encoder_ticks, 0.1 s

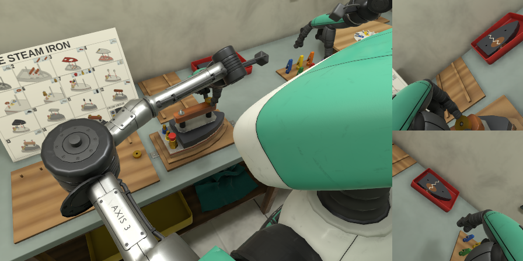R joints 99 112 -57 130 91 -80 32, 381 -419 242, 1 0 -100, 98 -20 1, 96, tips 15 -12 123, 24 106 124, 6 106 125, -10 40 66, -21 39 59. L joints 113 8 -91 97 61 -81 80, 502 -137 149, 5 -2 -100, -98 22 -5, 8, tips 20 -30 124, 15 -63 124, 7 -45 63, -10 -43 56, -22 -42 51. Torso joints 174. Base. Camera 73 240 655, 53 -40 -75, -63 -78 -2
3173,3324,1403,3528,3084,1137,2412,96,15,-12,123,24,106,124,6,106,125,-10,40,66,-21,39,59,3332,2137,1015,3155,2742,1128,2964,8,20,-30,124,15,-63,124,7,-45,63,-10,-43,56,-22,-42,51,174,0,0,2048

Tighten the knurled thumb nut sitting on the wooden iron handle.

3173,3324,1403,3528,3083,1137,2412,96,15,-13,123,24,106,124,6,107,125,-10,40,66,-21,39,59,3330,2143,1017,3157,2744,1140,2944,0,11,-68,104,22,-26,104,7,-45,63,-10,-42,56,-21,-41,51,174,0,0,2048
